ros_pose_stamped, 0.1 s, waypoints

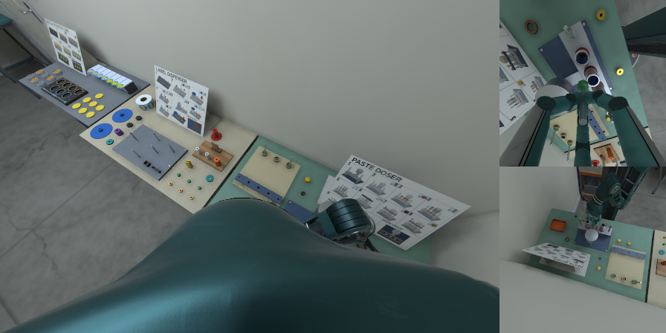R 142 -297 248, 0 0 -100, 10 100 0, 4, tips 0 -10 152, 9 5 152, -10 6 152. Base. Camera 95 -9 842, 49 -6 -87, -12 -99 0
pose: {position: {x: 0.1423, y: -0.2967, z: 0.2478}, orientation: {x: 0.049, y: 0.999, z: 0.000, w: 0.002}}
gripper: {position: 0.0041}
thumb: {thumb_x: 0.0000, thumb_y: -0.0096, thumb_z: 0.1518}
index: {index_x: 0.0088, index_y: 0.0051, index_z: 0.1521}
middle: {middle_x: -0.0098, middle_y: 0.0057, middle_z: 0.1524}
base: {forward: 0.0000, left: 0.0000, turn_left: 0.000}

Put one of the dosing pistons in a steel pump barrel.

pose: {position: {x: 0.1056, y: -0.3154, z: 0.2467}, orientation: {x: 0.101, y: 0.995, z: 0.000, w: -0.002}}
gripper: {position: 0.0000}
thumb: {thumb_x: 0.0000, thumb_y: 0.0032, thumb_z: 0.1450}
index: {index_x: -0.0078, index_y: -0.0047, index_z: 0.1404}
middle: {middle_x: 0.0082, middle_y: -0.0053, middle_z: 0.1405}
